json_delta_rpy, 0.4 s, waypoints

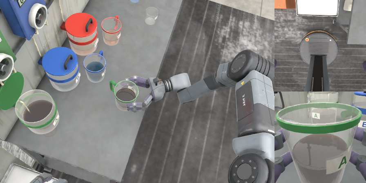R 469 -565 127, 83 54 -15, 55 -84 0, 94, tips 22 -57 176, 22 56 176, -22 53 176, -22 -54 176. L 535 -12 460, 0 0 -100, 0 -100 0, 151, tips 22 88 176, 22 -88 176, -22 -88 176, -22 88 176. Camera 368 -57 1173, 6 -46 -88, -95 -31 10

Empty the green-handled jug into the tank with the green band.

{"right": {"position": {"x": 53.2, "y": 23.2, "z": 71.2}, "rotation": {"roll": 0.0, "pitch": -0.5, "yaw": -5.4}, "grip": 0.52, "thumb": {"thumb_x": 0.1, "thumb_y": 28.0, "thumb_z": -3.2}, "index": {"index_x": 0.0, "index_y": -42.2, "index_z": -7.0}, "middle": {"middle_x": 0.0, "middle_y": -40.2, "middle_z": -8.0}, "ring": {"ring_x": 0.0, "ring_y": 41.1, "ring_z": -8.0}}, "left": {"position": {"x": -0.2, "y": 0.7, "z": 0.0}, "rotation": {"roll": -0.1, "pitch": -0.1, "yaw": 0.0}}}
